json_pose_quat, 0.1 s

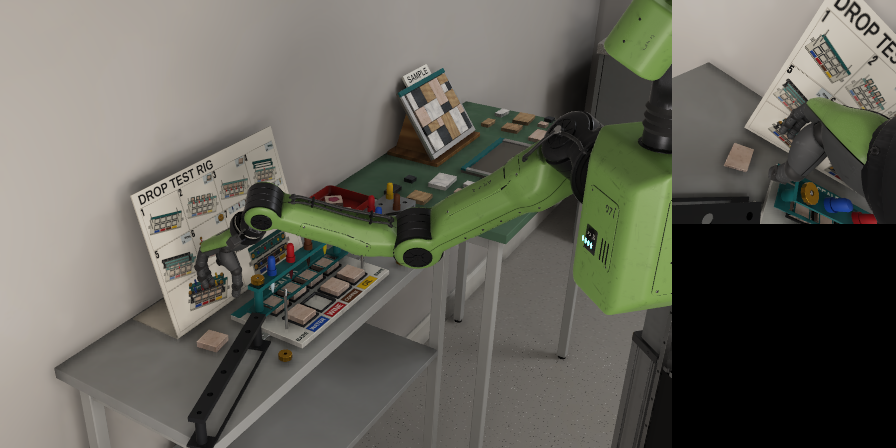R 633 -456 98, 0 1 -100, 65 -76 0, 55, tips 15 12 124, 24 82 126, 6 82 125, -10 40 66. Base. Camera 756 939 972, -22 -86 -47, -97 25 0
{"arm": {"position": [0.633, -0.456, 0.098], "rotation": [0.003, -0.938, -0.346, -0.003], "gripper": 0.055, "thumb": [0.015, 0.012, 0.124], "index": [0.024, 0.082, 0.126], "middle": [0.006, 0.082, 0.125], "ring": [-0.010, 0.040, 0.066]}, "base": [0.000, 0.000, 0.000]}

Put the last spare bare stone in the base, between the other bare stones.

{"arm": {"position": [0.659, -0.428, 0.065], "rotation": [0.001, -0.914, -0.406, -0.006], "ring": [-0.010, 0.041, 0.066]}}
